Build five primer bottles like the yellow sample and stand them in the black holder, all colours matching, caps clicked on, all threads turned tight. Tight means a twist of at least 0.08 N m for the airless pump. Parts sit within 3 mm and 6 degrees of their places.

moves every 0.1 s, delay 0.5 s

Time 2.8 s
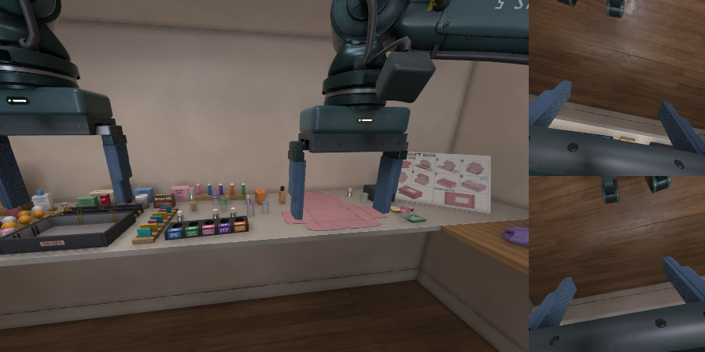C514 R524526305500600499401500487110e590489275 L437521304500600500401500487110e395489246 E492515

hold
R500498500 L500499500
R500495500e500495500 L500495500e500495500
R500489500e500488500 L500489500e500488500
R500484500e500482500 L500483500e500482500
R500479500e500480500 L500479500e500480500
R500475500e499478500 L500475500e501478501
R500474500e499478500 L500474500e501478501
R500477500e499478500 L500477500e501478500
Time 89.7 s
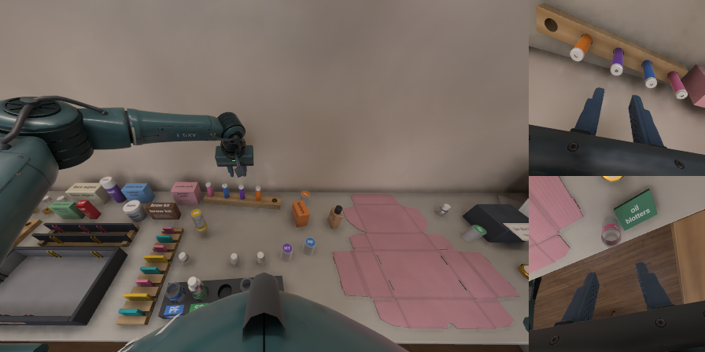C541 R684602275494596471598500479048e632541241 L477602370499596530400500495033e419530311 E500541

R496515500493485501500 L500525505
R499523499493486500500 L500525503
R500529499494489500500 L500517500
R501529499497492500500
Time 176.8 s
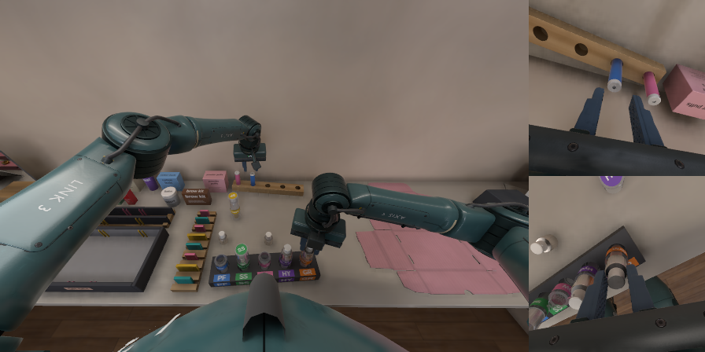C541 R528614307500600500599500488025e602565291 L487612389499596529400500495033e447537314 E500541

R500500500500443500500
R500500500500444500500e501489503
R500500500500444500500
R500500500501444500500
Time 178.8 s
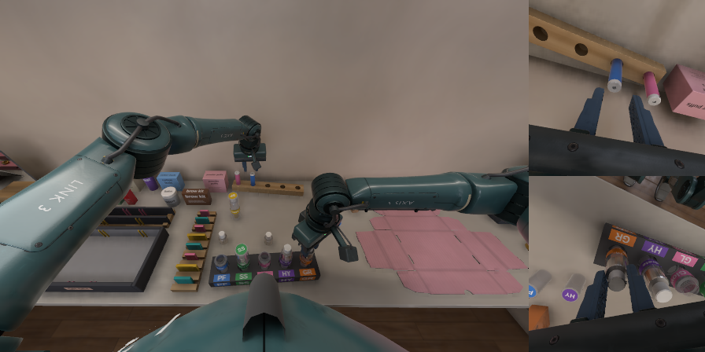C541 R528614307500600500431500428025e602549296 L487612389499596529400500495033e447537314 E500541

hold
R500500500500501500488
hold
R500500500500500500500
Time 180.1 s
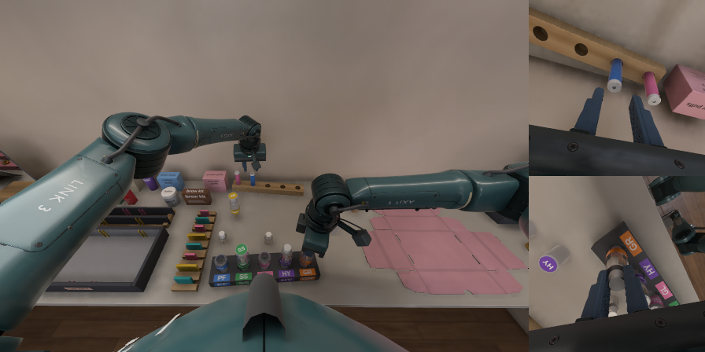C541 R528615307500600500465500406018e602548296 L487612389499596529400500495033e447537314 E500541

R501514499498559501500
R501514499498558501500
R501514499499559501500
R501514499499558501500
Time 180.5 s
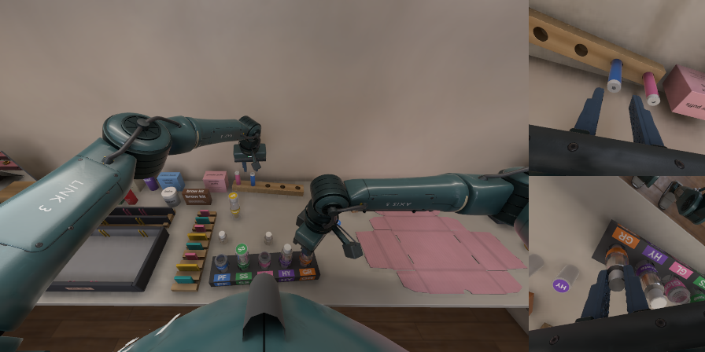C541 R528615308500600501418501443018e602551296 L487612389499596529400500495033e447537314 E500541

R501514499499558501500
R500514499499558501500
R500514499499558501500
R500514499499558502500
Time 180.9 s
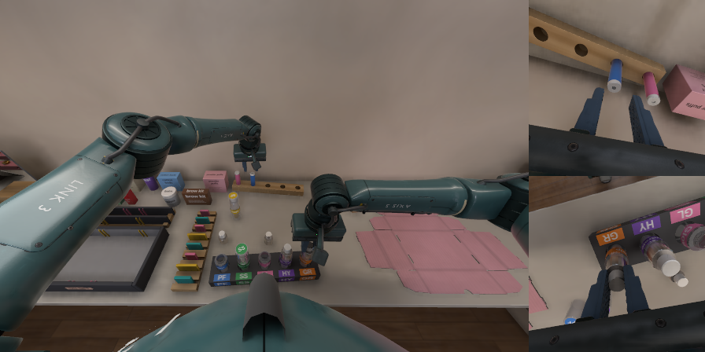C541 R528615308500600501403500523018e602554295 L487612389499596529400500495033e447537314 E500541

R501514499499558502500
R501514499499558501500e501513494
R501514499499555501500e500512495
R501514499499536501500
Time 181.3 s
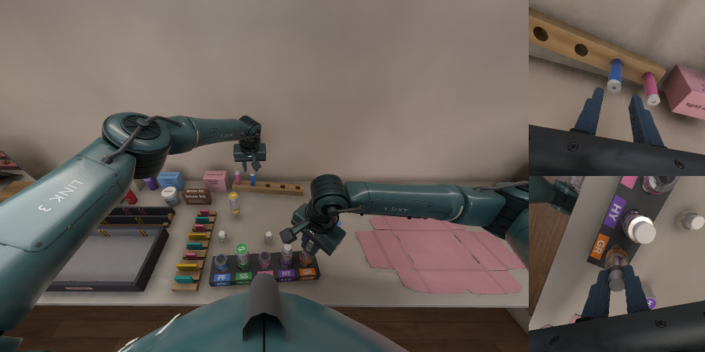C541 R528615308501600501441500581018e602558295 L487611389499596529400500495033e447537314 E500541

hold
R501513499
hold
hold
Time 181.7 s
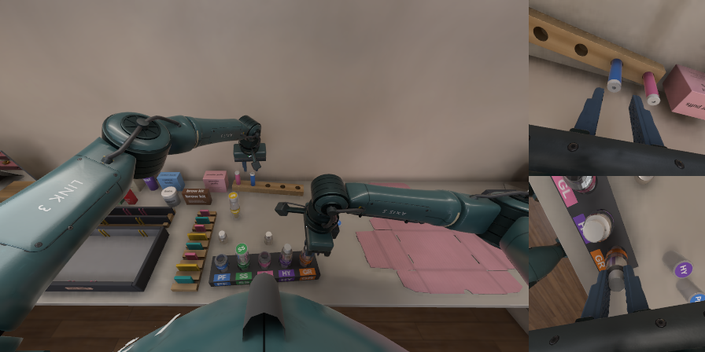C541 R528615308500600500520500598018e602562293 L487611389499596529400500495033e447537314 E500541

hold
R501513499500504500500
R501513499499523500500
R501513499499543500500
R501513499499554500500
R501513499499555500500
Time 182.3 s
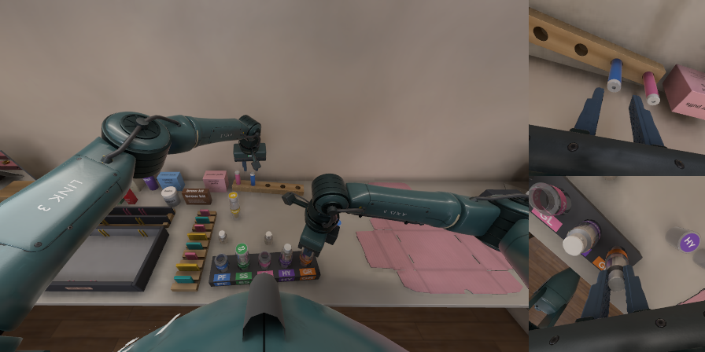C541 R528615308500600500549500587018e602563293 L487611389499596529400500495033e447537314 E500541

R501513499499555501500
R501513499499553501500
R500513499499535500500
hold
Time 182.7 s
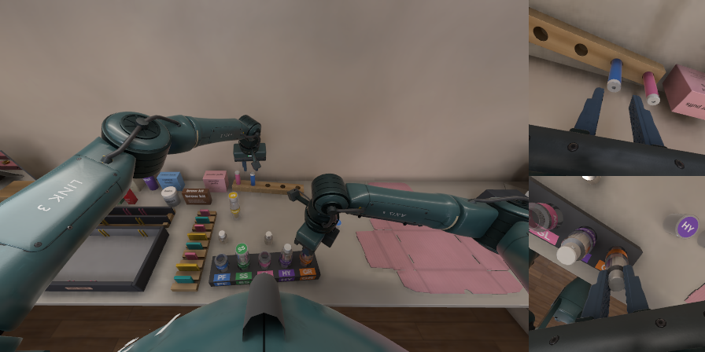C541 R528615308500600500580500560018e601566292 L487611389499596529400500495033e447537314 E500541

hold
hold
hold
R501513499500504501500
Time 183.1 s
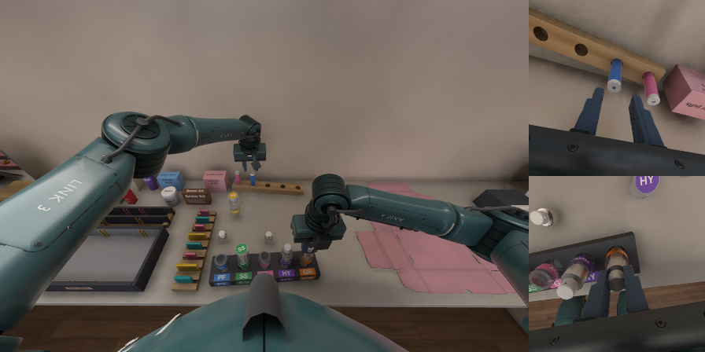C541 R528615308500600500600500491018e601570290 L487611389499596529400500495033e447537314 E500541

R501513499500523501500
R501513499499543501500
R500513499499553500500
R500513499499556500500e497514493
R500512499499556501500
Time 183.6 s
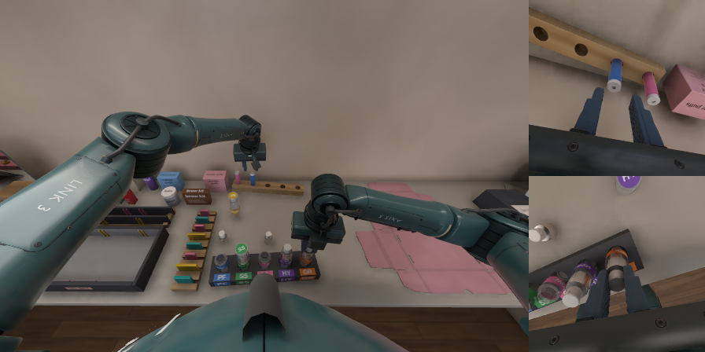C541 R528615308500600500599500485018e600570290 L487611389499596529400500495033e447537314 E500541

R501512500499552501500
R500512500500534501500
hold
R500512500500503500500
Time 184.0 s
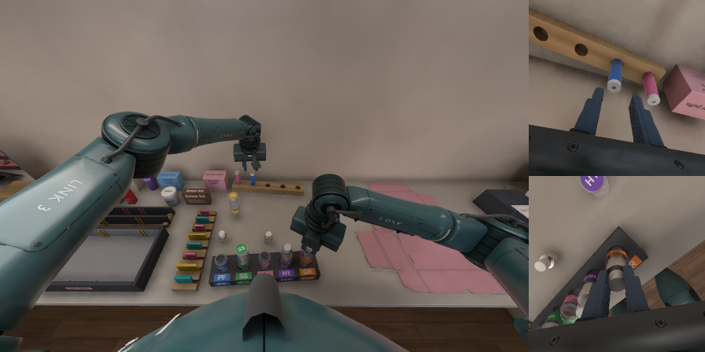C541 R528615308500600500580500440018e600573289 L487611389499596529400500495033e447537314 E500541

hold
R500511500
R500504500
R500498499500500501510
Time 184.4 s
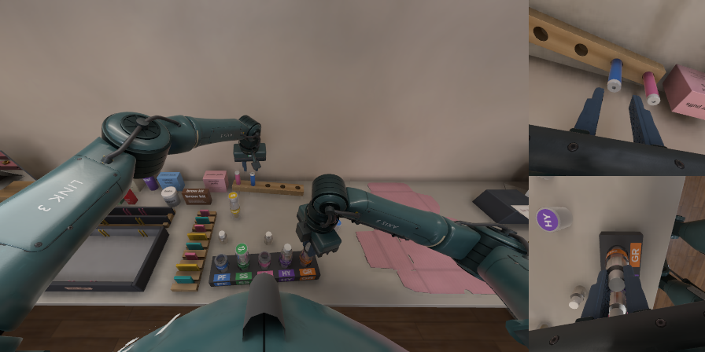C541 R528616308500600500523500403018e598577287 L487611389499596529400500495033e447537314 E500541

R500497499500500501507
R500497500500500500500
R500499500
R500500500500496500500
R500501500500478500500e504491503
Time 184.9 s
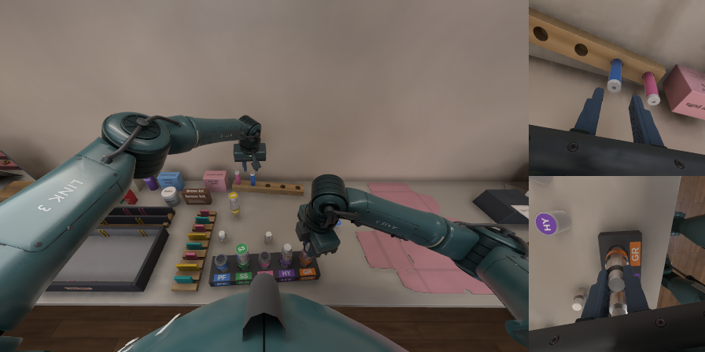C541 R528615307500600500522500403019e598577287 L487611389499596529400500495033e447537314 E500541

R500500500500457500500e507479508
R500500500500447500500
R500501500500445500500
R500501500500444500500
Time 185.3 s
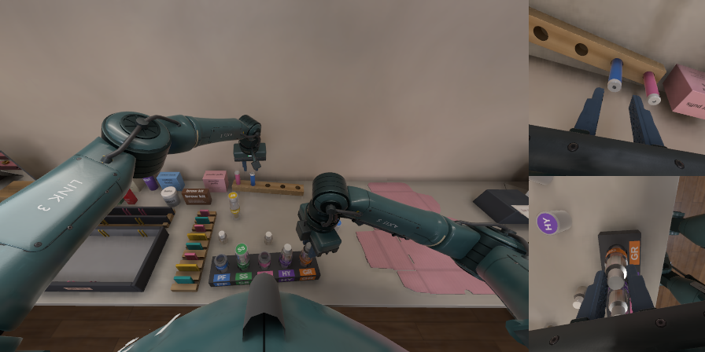C541 R528614307500600500523500403025e598577287 L487611389499596529400500495033e447537314 E500541

R500500500501445500500
R500500500501445499500
R500500500500444499500e502487505
R500500500500444500500
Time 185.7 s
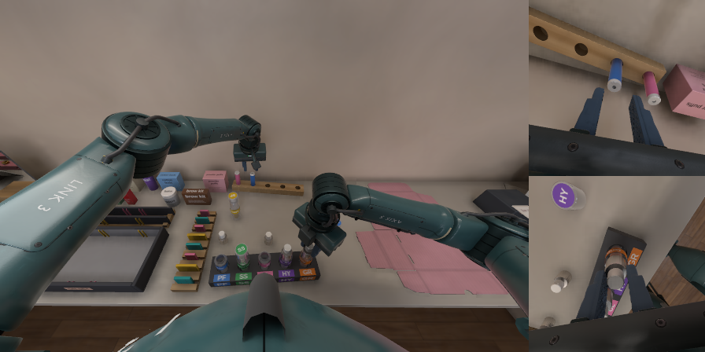C541 R528614307500600500574500433025e600570289 L487612389499596529400500495033e447537314 E500541

R500500500500445500500
R500501500500445500500
R500501500500444500500
R500500500500444499500
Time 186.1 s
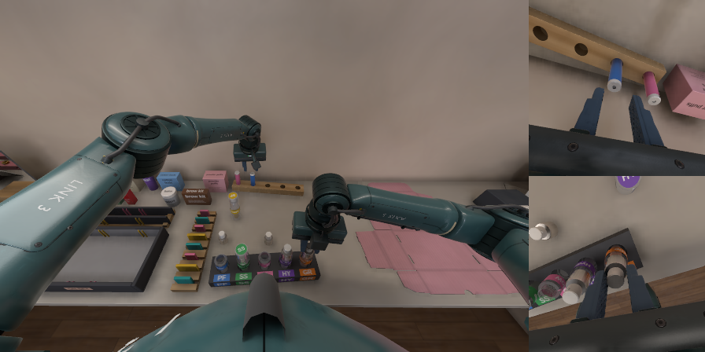C541 R528614307500600500600500507025e601566291 L487612389499596529400500495033e447537314 E500541

R500500500500444499500
R500500500500445500500
R500500500500444500500
R500500500500444500500
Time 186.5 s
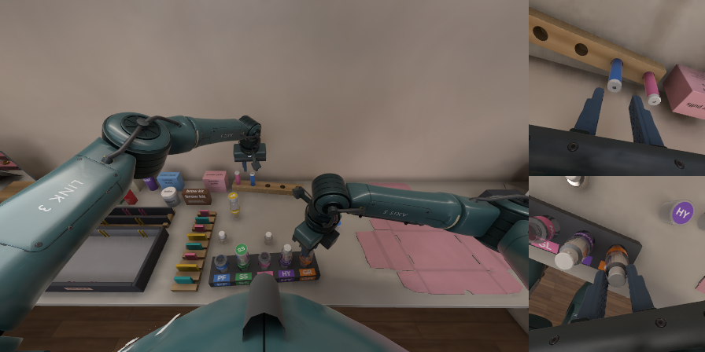C541 R528615307500600500564500576025e602562292 L487612389499596529400500495033e447537314 E500541

R500500500500444500500e500489503
R500500500500445500500
R500500500500448500500
R500501500500467500500
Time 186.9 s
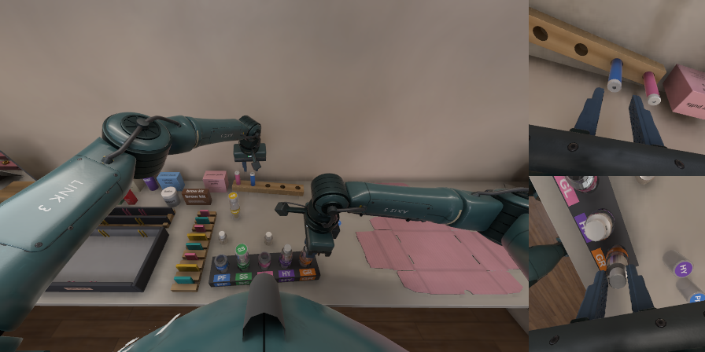C541 R528615307500600500489500599025e602559293 L487612389499596529400500495033e447537314 E500541

R500500500500487500500
R500500500
R500500500500500500488
hold
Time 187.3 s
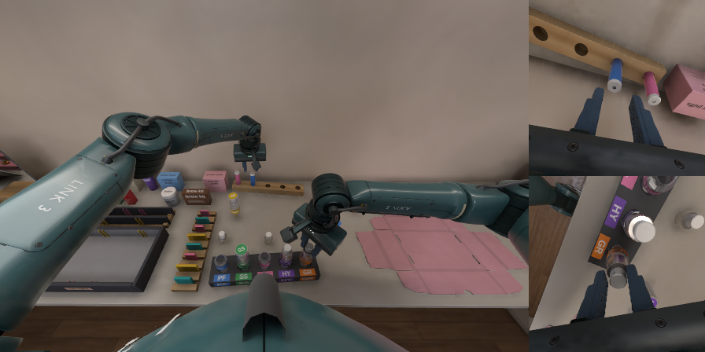C541 R528615307500600500421500561025e602555294 L487612389499596529400500495033e447537314 E500541

hold
hold
R500501500500500500494
R500508500
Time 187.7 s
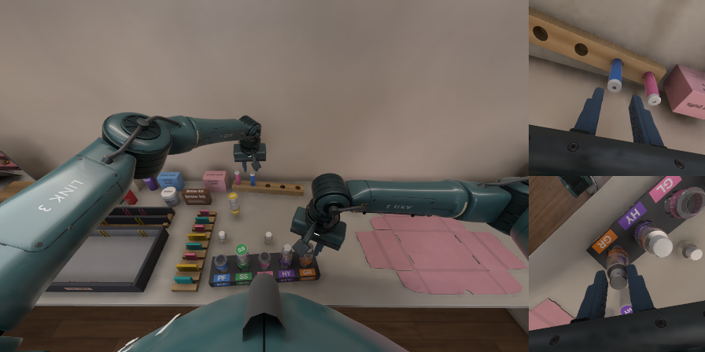C541 R528615307500600500410500544025e602554294 L487612389499596529400500495033e447537314 E500541

R500514500500504500500
R501515500500522500500
R501514500499543500500
R501512500499554500500
R501512499500556500500
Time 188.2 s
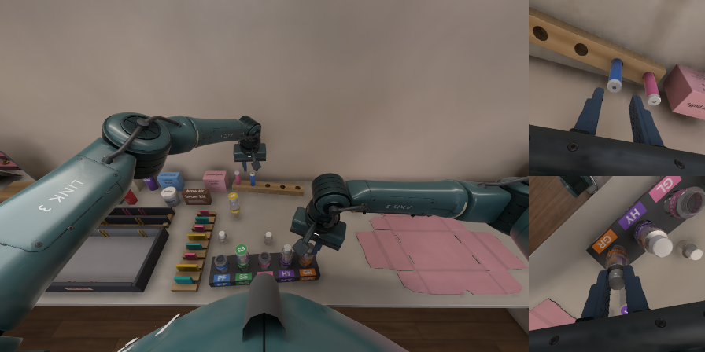C541 R528615307500600500410500544018e602555295 L487612389499596529400500495033e447537314 E500541

R501512499500556501500
R501512499499553501500
R501512500499535501500
hold
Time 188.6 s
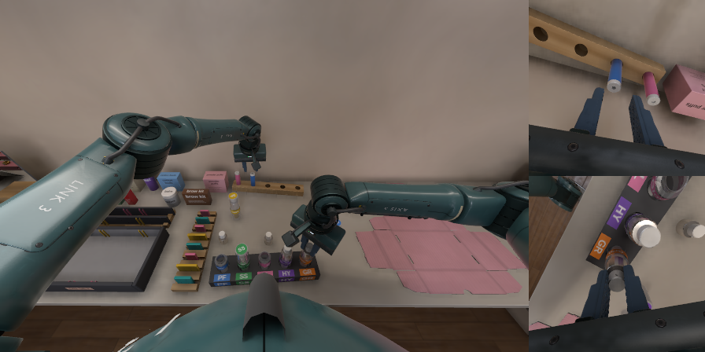C541 R528616308500600500442500582018e602558294 L487612389499596529400500495033e447537314 E500541

hold
hold
hold
R501512499500504500500
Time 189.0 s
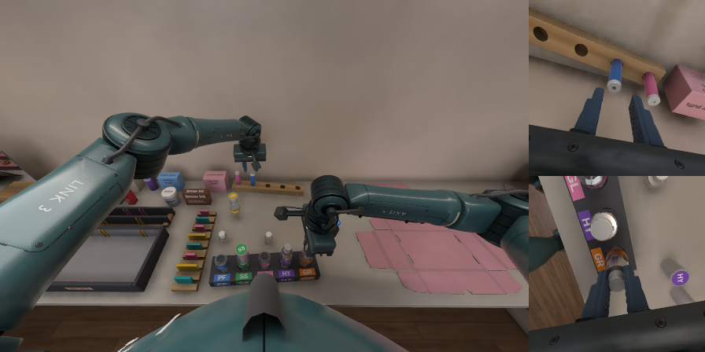C541 R528616308500600500506500600018e602561293 L487612389499596529400500495033e447537314 E500541

R501512499500523500500e501505498
R501512499499543500500
R501512500499554501500
R501512499499555501500
R501511499500557501500
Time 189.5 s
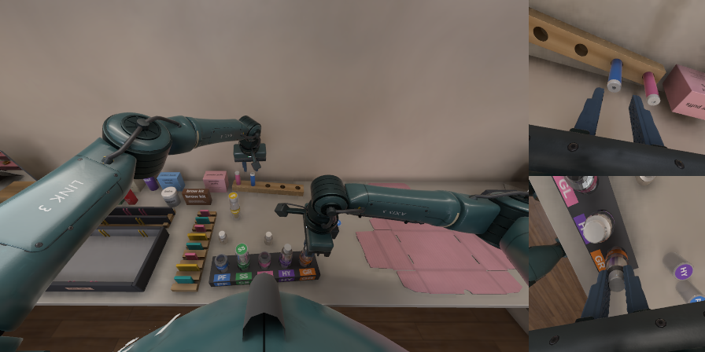C541 R528616308500600500510500600018e602562293 L487612389499596529400500495033e447537314 E500541

R501511499499553500500
R501511499499534500500
R500511499499514501500
hold
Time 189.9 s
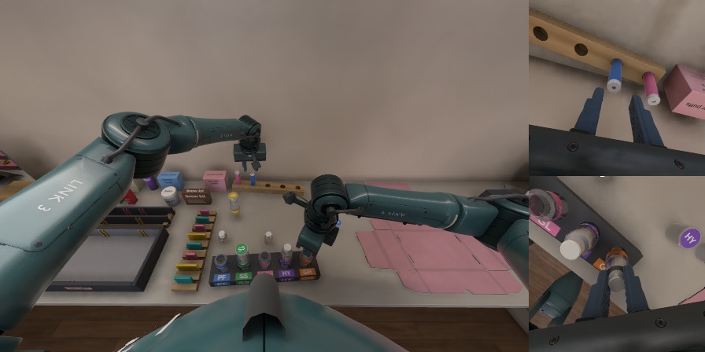C541 R528616308500600500570500571018e601564292 L487611389499596529400500495033e447537314 E500541

hold
R500506499 L502512505
R500501499 L503522509
R501500499 L503523506
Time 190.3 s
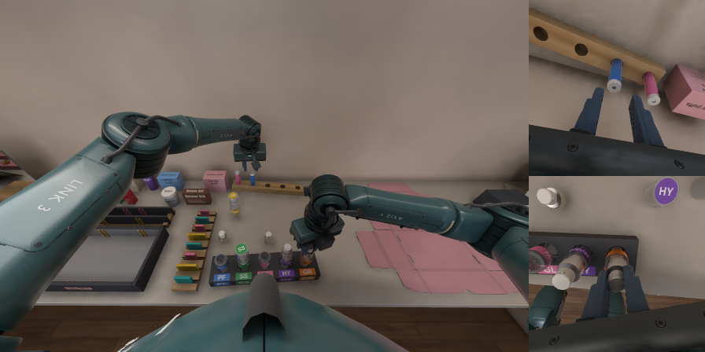C541 R528616308500600500596500530018e601567291 L487611389499596529400500495033e447537314 E500541

L501514502
R500500499 L500506500
hold
hold
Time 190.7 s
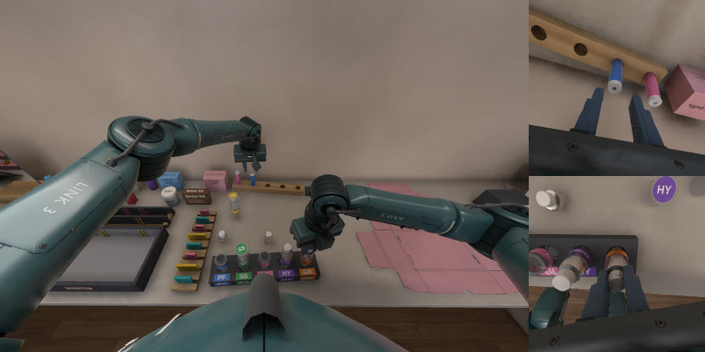C541 R528616308500600500596500529018e601567291 L488614390499596529400500495033e448538314 E500541

R500500500500500500512 L500500500500500500482
hold
hold
hold
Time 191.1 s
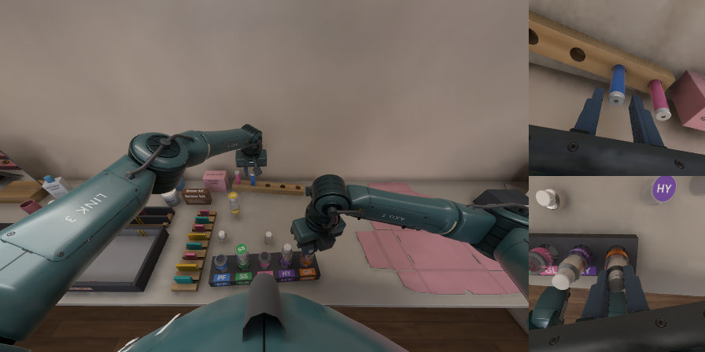C541 R528615307500600500596500528018e601567290 L488619391499596529400500495033e452545313 E500541

hold
hold
R500498500 L500498500
R500487500500499500500 L500485500
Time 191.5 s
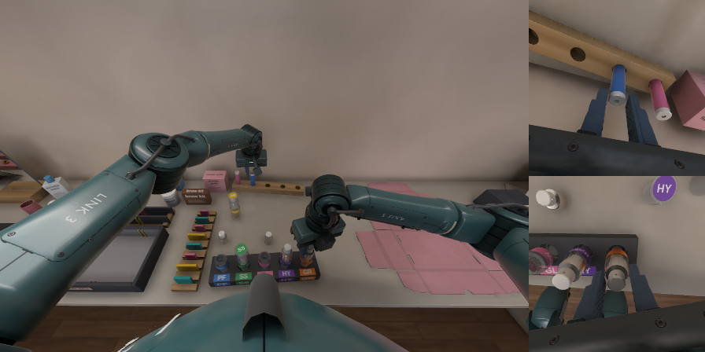C541 R528615307500600500596500528030e601567290 L488619391499596529400500495019e452545313 E500541

R500476500500497499500 L500469500
R501478501499491499500 L500455500
R502486503498484499500 L500449500500498500500
R503491506498481499500 L499449499500494500500e497467498
R504492509498481499500 L499455496500489500500e500469496
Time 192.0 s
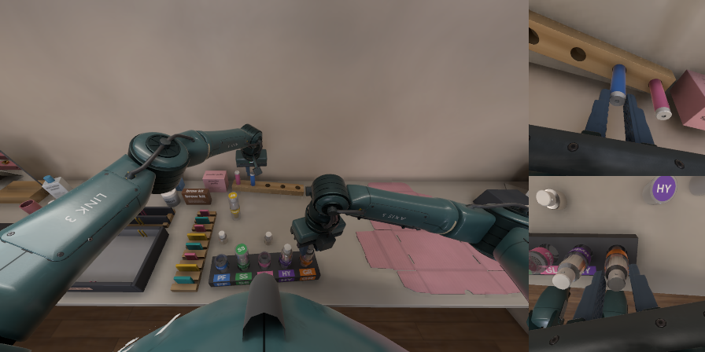C541 R528615307500600500596500529030e601567290 L488619391499596529400500495019e452545313 E500541

R506493512498481499500 L497464488500485500500
R507494515498481499518 L495473479500482500500
R509495519499481498500 L491480468500481500500
R510496522499481498500 L490485458500482500500
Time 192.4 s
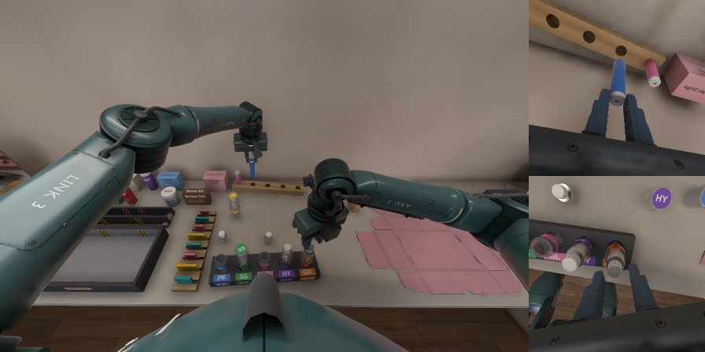C541 R529606308501600498588500547030e601562293 L488597391498596529400500491019e448530313 E500541

R512497525499481498500 L490491451500483500500
R513497527499481498500 L489496447499483500500
R515498531499481498500 L488499445499482499500e474478488
R515499533499480498500 L488500444499481499500
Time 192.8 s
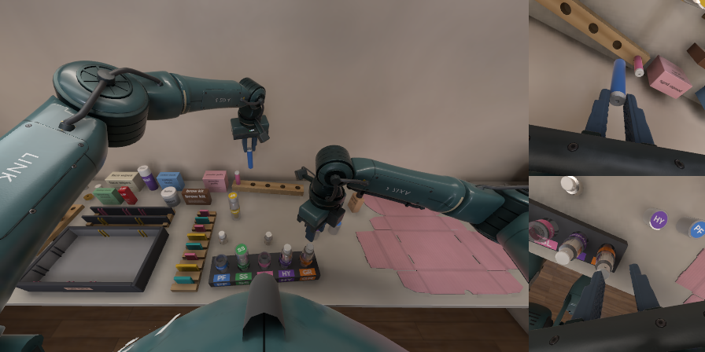C541 R532604313503600496575500567037e601560294 L486586385491595529404500470019e446520312 E500541

R514500530499480498500 L489500444499481500500
R512500526500481498500 L490501445499482500500
R512500524500481498500 L490501444500481500500
R511499524500481498500 L489501444500481500500e492480484
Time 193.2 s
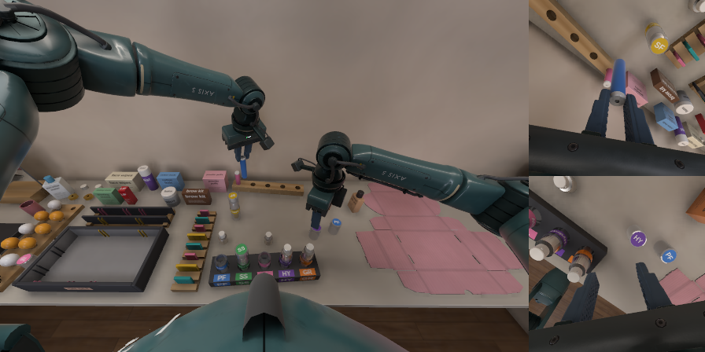C541 R538603326507600495551500586048e600556296 L481582361484595525417500445019e432504305 E500541

R511500524500480497500 L489502444499483500500e494481484
R511500524500480497500 L490503445499484499500e495484485
R511500525501481498500 L491507448499484499500
R511500524501481498500 L491511453499482500500
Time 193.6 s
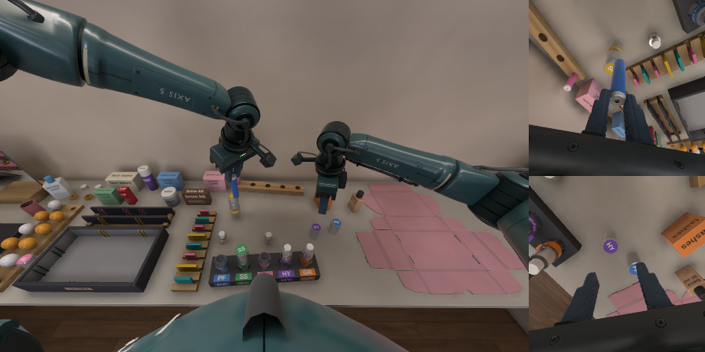C541 R543603338511599497525501597048e599553297 L475582338478595520434501425019e426496300 E500541

R511500524501481498500 L493517463499481500500
R510500525501481498500 L496521475500482500500
R510500525501481498500 L498525487500487500500
R511500525501481497500 L500526496500494500500e514509511
